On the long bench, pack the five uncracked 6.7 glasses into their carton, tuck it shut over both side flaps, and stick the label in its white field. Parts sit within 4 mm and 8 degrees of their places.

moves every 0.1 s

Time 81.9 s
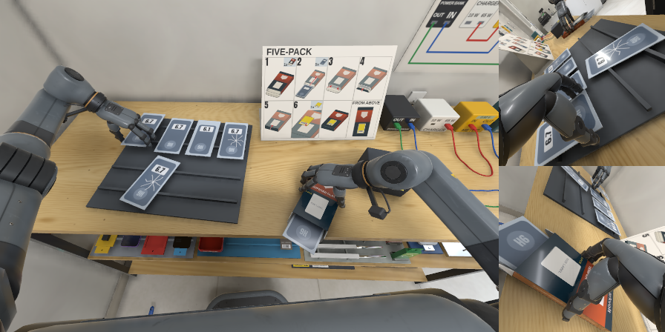C554 R552628316504600506416500555096t517486621i529602625m506600625r483599621e616592228 L405621365501600503401501511083t517503624i528403625m506403624r487459558e405568290 E496553

Ri501495501r498497501 L513470488500501499500t501489502m500506501r500499499
Ri501495501r498498501 L523480478500503499500t500490502i500505501r500499499
Ri501495501r497499500 L532491469500504500500r500499499e476522467
Ri501495501r497499500 L538497463500505500500t501486501i500506501m500507500
Ri501495501r497499500 L544497456500506499500t501485501i500507501m500508500
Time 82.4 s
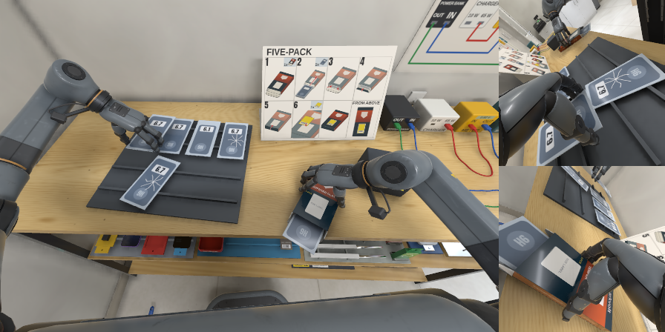C554 R553629316504600506416500555096t517486621i529602625m506600625r483599621e616592228 L420614350501600504402500518083t517503624i528403625m506403625r486457557e392576274 E496553

Ri501495501r497499500 L549497452499506499500t501485501
Ri501495501r497498500 L552497450499506499500
Ri501495501r497498500 L552498451499506499500
Ri501495501r498498500 L552498450499507499500
Ri501495501r498498500 L552499450499507499500e499513485
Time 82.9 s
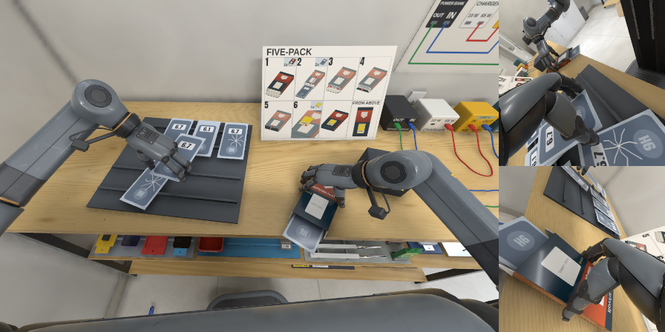C554 R553629316504600506416500555096t517486622i529602625m506600625r483599621e616592228 L448612323501600504405499530083t517503624i528403625m506403625r486457556e385582260 E496553

Ri501495501r498498501 L552501451499506499500
Ri501495501r498497501 L553503451499506499500
Ri501495501r498498501 L552505451500507499500
Ri501495501r497499500 L552507451500507499500
Ri501495501r497499500 L552508451499506499500
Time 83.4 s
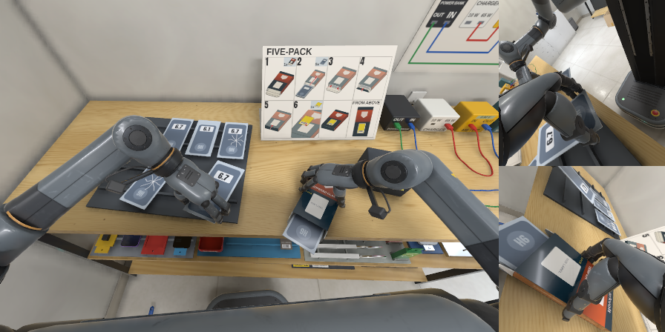C554 R553628316504600506416500555096t517486622i529602625m506600625r483599621e616592228 L475614295501600503409499541083t517503624i528403625m506403625r486457556e387588257 E496553

Ri501495501r497499500 L552509452499506499500e520521509
Ri501495501r497498500 L553510451500507499500
Ri501495501r497498500 L552510451500507499500
Ri501495501r497498500 L553511450499506499500
Ri501495501r498498500 L550511453499506500500
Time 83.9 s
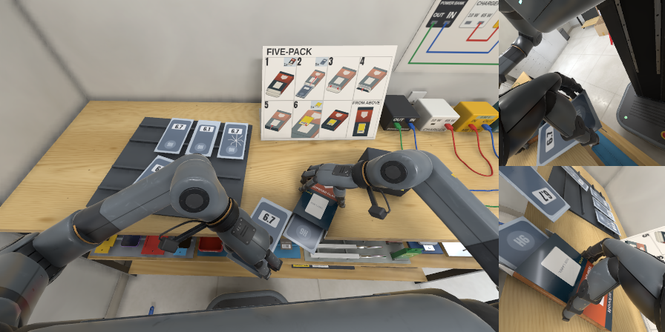C554 R553628316504600506416500555096t517486622i529602625m506600625r483599621e616592228 L502620268501600503414500551083t517503624i528403625m506403625r486457556e401599264 E496553

Ri501495501r498498501 L544511459500505500500
Ri501495501r498498501 L534512469500504499500
Ri501495501r498498501 L520516482500503499500
Ri501495501r497499500 L508516493
Ri501495501r497499500 L503510498
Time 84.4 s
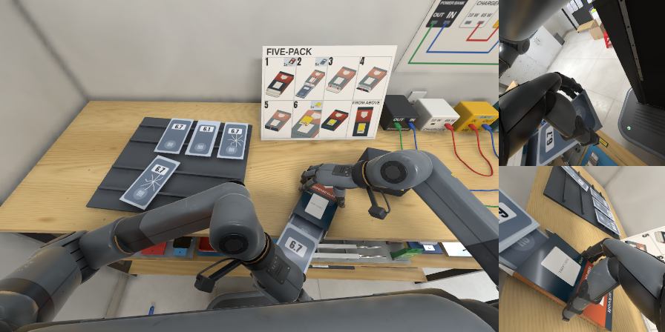C554 R552628316504600506416500555096t517486622i529602625m506600625r483599621e616592228 L514627256501600503417499556083t517503624i528403625m506403625r486457556e414606268 E496553

Ri501495501r497499500
Ri501495501r497499500
Ri501495501r497499500 L500500501
Ri501495501r497498500 L500501501500500499500
Ri501495501r497498500 L500503501502500498500
Ri501495501r498498500 L500504502503500497500
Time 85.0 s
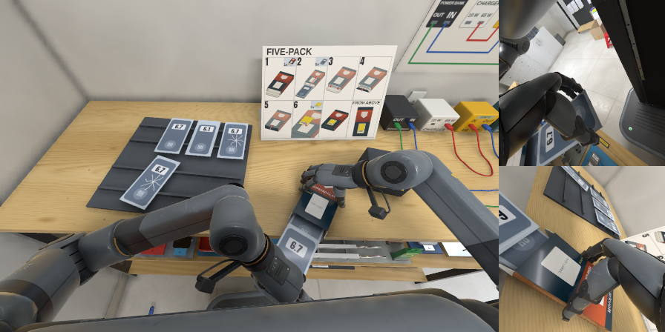C554 R552628316504600506416500555096t517486622i529602625m506600625r483599621e616592228 L514628257503600504417500556083t517503624i528403625m506403625r486457556e413606267 E496553

Ri501495501r498498500 L501505504503500497500
Ri501495501r498498501 L505504509503500497500
Ri501495501r498497501 L513502519
Ri501495501r498498501 L519500528
Rt502514504i501495501r497499500 L521500532
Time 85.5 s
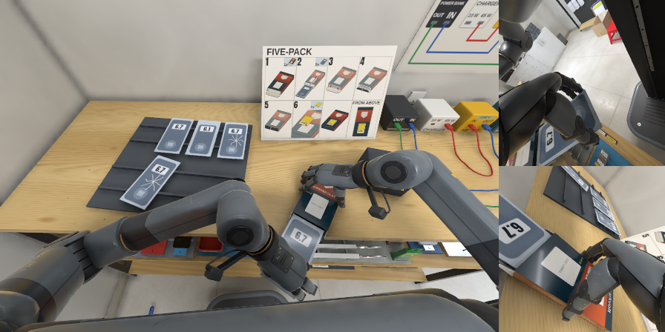C554 R553628316504600506416500555096t517486622i529602625m506600625r483599621e616592228 L519629264507599508417501556083t517503624i528403625m506403625r486457556e416606269 E496553

Ri501495501r497499500 L521500532
Ri501495501r497499500 L521500532
Ri501495501r497498500 L520501530
Ri501495501r497498500 L518502528
Ri501495501r497498500 L516503524500500500500
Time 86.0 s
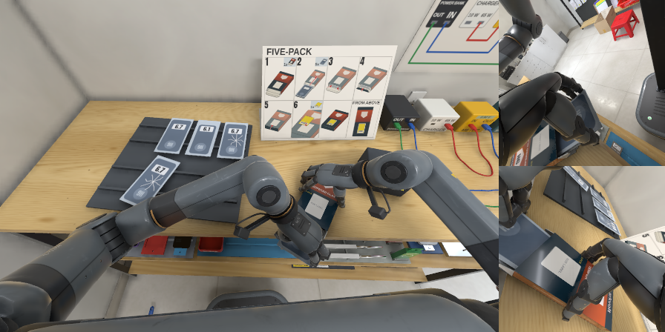C554 R552628316504600506416500555096t517486622i529602625m506600625r483599621e616592228 L530630281506600507417501556083t517503624i528403625m506403625r486457556e428604277 E496553

Ri501495501r498498500 L513503519
Ri501495501r498498500 L509502514
Ri501495501r498498501 L504501507
Rt501514504i501495501r498497501 L501501502
Ri501495501r498498501
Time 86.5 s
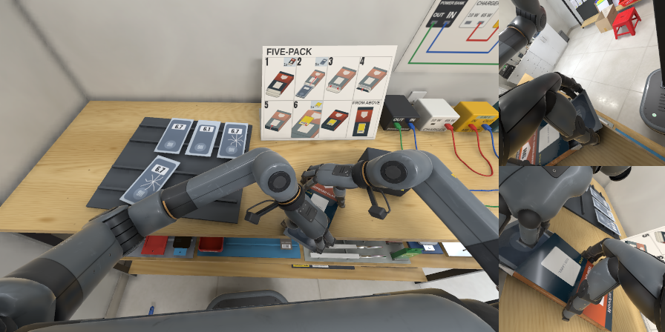C554 R552628316504600506416500555096t517486622i529602625m506600625r483599621e616592228 L535631287506600507417501556083t517503624i528403625m506403625r486457556e432603280 E496553

Ri501495501r497499500
Ri501495501r497499500 Lt500491501i500504501m500505500
Ri501495501r497499500 Lt500499500i500501500m500501500
Ri501495501r497498500 Lt500501500i500499500m500499500
Ri501495501r497498500 Lt500501500i500499500m500498500
Ri501495501r498498500 Lt500501500i500498500m500498500
Ri501495501r498498500 Lt500502500i500498500m500497500
Ri501495501r498498501 Lt500503500i500498500
Ri501495501r498498501
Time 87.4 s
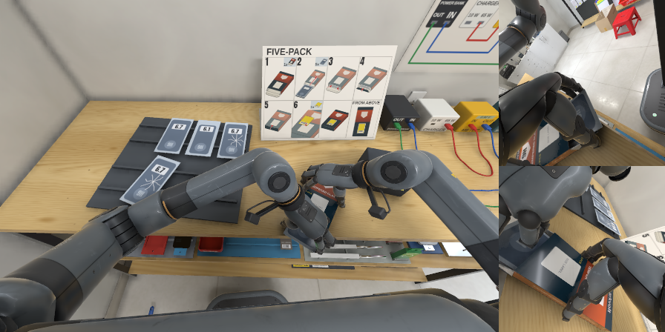C554 R552628316504600506416500555096t517486621i529602625m506600625r483599621e616592228 L535631287506600507417501556092t517507623i529399625m506399625r486457556e432603280 E496553

Ri501495501r498498501
Ri501495501r497499500 Lt501500500
Ri501495501r497499500 Lt501500500
Ri501495501r497499500
Ri501495501r497499500 L499496499
Ri501495501r497499500 L496486496e498500500
Ri501495501r497498500 L488479498500499500500r500501502
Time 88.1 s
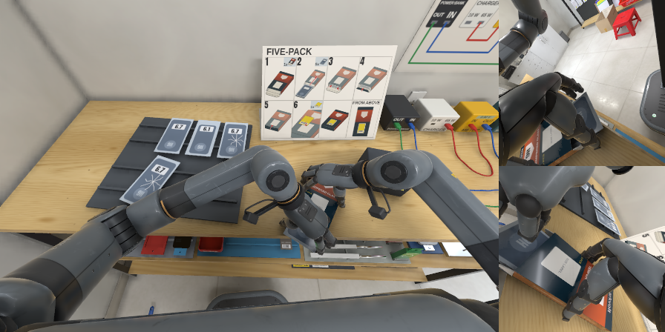C554 R552628316504600506416500555096t517486622i529602625m506600625r483599621e616592228 L533627286507599508417501556093t517508623i529399625m506399625r486457556e432603280 E496553

Ri501495501r497498500 L472480511499497500500r500501505
Ri501495501r498498500 L457486526499495501500t499500500r500501505
Ri501495501r498498501 L446492539499494501500r500501506
Ri501495501r498498501 L440496546499493501500r500501505
Ri501495501r498498500 L438497549499492501500r500501504
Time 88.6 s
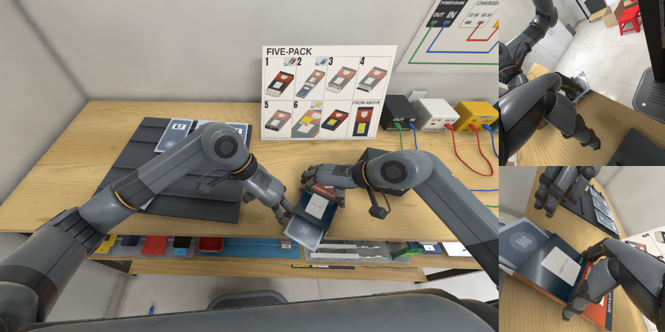C554 R553628316504600506416500555096t517486622i529602625m506600625r483599621e616592228 L507621303505600507412501547093t517508623i529399625m506399625r487460565e415599277 E496553

Ri501495501r497499500 L438497549499492501500e470489488
Ri501495501r497499500 L437497550499492501500r500500501
Ri501495501r498498500 L438498549499492501500r500500501
Ri501495501r498498500 L439498549499492501500
Ri501495501r498498500 L439497549499492502500
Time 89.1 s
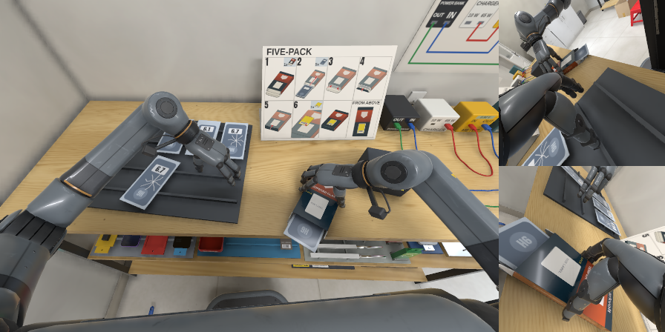C554 R553628316504600506416500555096t517486622i529602625m506600625r483599621e616592228 L474619330504600505406502533093t517508623i529399625m506399625r487460567e401592273 E496553

Ri501495501r498498501 L439497548499492502500
Ri501495501r498498501 L438497548499492501500
Ri501495501r498498501 L438498548499492501500
Ri501495501r497499500 L442498546499492501500
Ri501495501r497499500 L450498540500493502500
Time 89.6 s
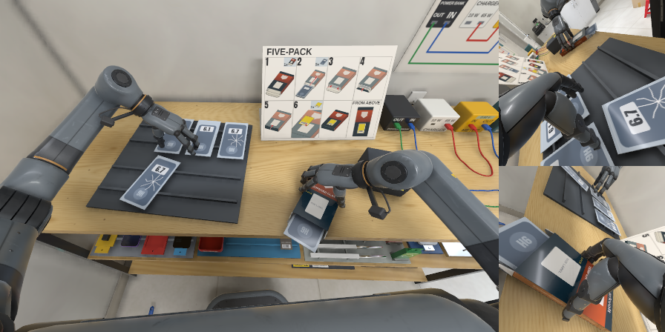C554 R553628316504600506416500555096t517486622i529602625m506600625r483599621e616592228 L441618355502600503402501519093t517508623i529399625m506399625r487460567e399582279 E496553

Ri501495501r497499500 L461500532500494502500
Ri501495501r497499500 L475506521
Ri501495501r497499500 L488510511
Ri501495501r497498500 L496508505
Ri501495501r497498500 L499503502500499501500
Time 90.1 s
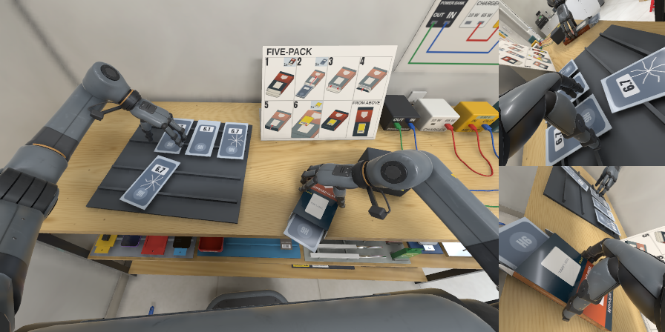C554 R553628316504600506416500555096t517486622i529602625m506600625r483599621e616592228 L431620363501600503401500515093t517508623i529399625m506399625r487460567e402577284 E496553

Ri501495501r498498500
Ri501495501r498498500 L501500500
Ri501495501r498498501 L501502499
Ri501495501r498497501 L500506499
Ri501495501r498498501 L500510499
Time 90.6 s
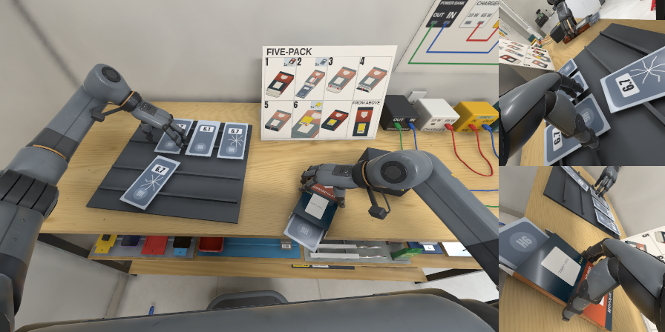C554 R552628316504600506416500555096t517486622i529602625m506600625r483599621e616592228 L431622363500600503401500514093t517508623i529399625m506399625r487460567e402577284 E496553

Ri501495501r497499500 L500511498500499500500
Ri501495501r497499500 L500509498
Ri501495501r497499500 L500508500
Ri501495501r497499500 L501508501500500499500
Ri501495501r497498500 L500508500
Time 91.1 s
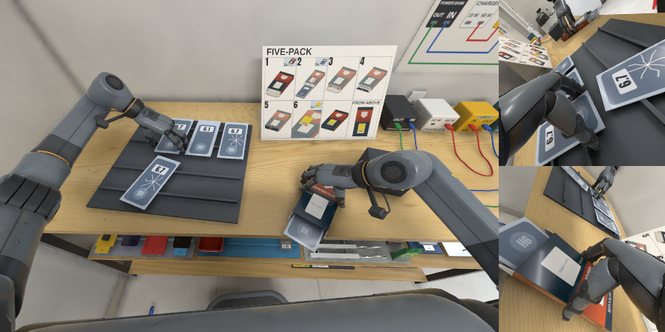C554 R552628316504600506416500555096t517486622i529602625m506600625r483599621e616592228 L431627362501600503401501513093t517508623i529399625m506399625r487460567e402579283 E496553

Ri501495501r497498500 L500506500500500499500
Ri501495501r498498500
Ri501495501r498498500
Ri501495501r498498501
Ri501495501r498497501
Ri501495501r498498501 Lt500495500i500505500m500504500
Ri501495501r497499500 Lt500494500
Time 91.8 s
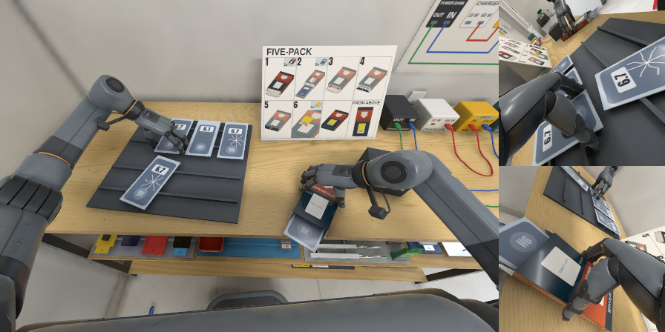C554 R552628316504600506416500555096t517486622i529602625m506600625r483599621e616592228 L431628362502600503401501513090t517507624i528400625m506399625r487460567e402580283 E496553

Ri501495501r497499500 Li500505500m500504500
Ri501495501r497499500 Lt500497501i500501501m500501500
Ri501495501r497498500 Lt500491502i500503501m500503500r500500498
Ri501495501r497498500 Lt501486502i500506501m500505500r500500497
Ri501495501r497498500 Lt501486502i500507501m500506500
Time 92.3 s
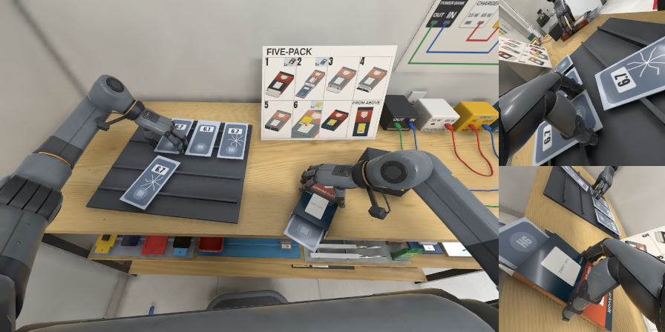C554 R553628316504600506416500555096t517486622i529602625m506600625r483599621e616592228 L431628362502600503401501513084t517503624i528403625m506402625r487460565e402580283 E496553

Ri501495501r498498500 Lt501486501i499508501m500507500r500500497
Ri501495501r498498500 Lm500508500r500500497
Ri501495501r498498501 Lr500500497
Ri501495501r498497501 Lr500500497
Ri501495501r498498501
